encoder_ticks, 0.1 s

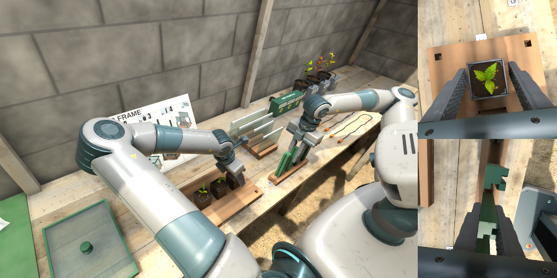R joints 109 62 -99 138 -79 88 -21, 410 -286 967, -1 0 -100, -99 -11 1, 22. L joints 110 25 -114 125 -85 43 12, 460 -26 921, -2 -42 -91, -99 -10 6, 68. Torso joints 646. Base. Camera 74 390 1612, 62 -42 -67, -51 -86 7
3283,2752,920,3617,1153,3055,1806,22,3296,2337,748,3469,1079,2535,2181,68,646,0,0,2048

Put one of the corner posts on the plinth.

3295,2750,928,3612,1170,3063,1804,0,3306,2340,758,3468,1099,2543,2173,68,646,0,0,2048
